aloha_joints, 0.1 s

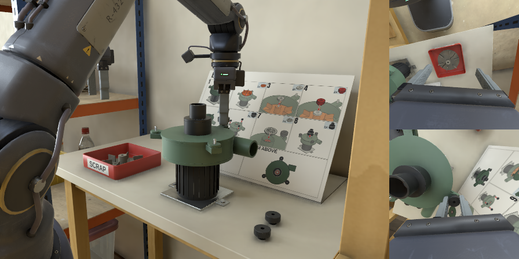R joints -26 44 -17 66 -8 75 67, 567 -107 163, 0 0 -100, 79 62 0, 26. L joints -17 12 -6 99 -19 74 3, 417 206 211, 0 0 -100, 24 97 0, 110. Torso joints 452. Base. Camera -8 -564 304, 70 68 -23, 69 -72 0
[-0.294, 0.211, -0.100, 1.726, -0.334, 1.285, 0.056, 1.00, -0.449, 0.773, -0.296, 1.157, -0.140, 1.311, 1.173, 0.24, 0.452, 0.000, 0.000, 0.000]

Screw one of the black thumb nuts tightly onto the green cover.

[-0.294, 0.211, -0.100, 1.726, -0.333, 1.285, 0.056, 1.00, -0.506, 0.788, -0.407, 1.160, -0.062, 1.305, 1.614, 0.00, 0.452, 0.000, 0.000, 0.000]
